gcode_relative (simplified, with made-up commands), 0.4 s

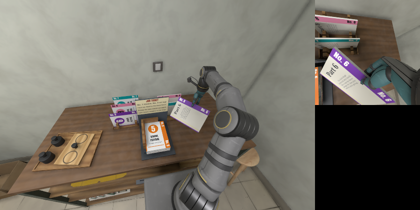R 474 -164 244, -35 48 -80, 48 -64 -60, 0, tips 11 30 104, 18 43 104, 2 44 104. Base. Camera 22 144 695, 73 -13 -67, -17 -99 0

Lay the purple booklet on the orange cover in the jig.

G91 G1 X-35.4 Y51.3 Z-36.9 A14.0 B9.1 C-12.2 S0.0
